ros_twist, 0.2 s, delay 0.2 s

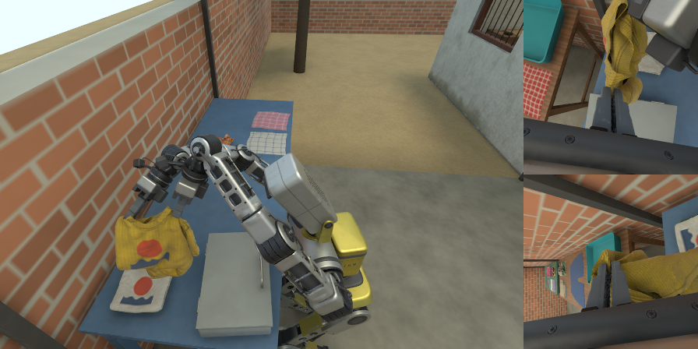R 603 4 439, 66 53 -53, -4 -68 -73, 5. L 463 32 465, 49 17 -86, -16 -95 -28, 2. Base. Camera 298 552 1013, -10 -76 -65, -99 14 -1

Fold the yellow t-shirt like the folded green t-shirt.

right_twist: {linear: {x: 0.000, y: 0.000, z: 0.000}, angular: {x: 0.00, y: 0.00, z: 0.00}}
right_gripper: {position: 0.000}
left_twist: {linear: {x: 0.000, y: 0.000, z: 0.000}, angular: {x: 0.00, y: 0.00, z: 0.00}}
left_gripper: {position: 0.003}
cmd_vel: {linear: {x: 0.000, y: 0.000}, angular: {z: 0.00}}
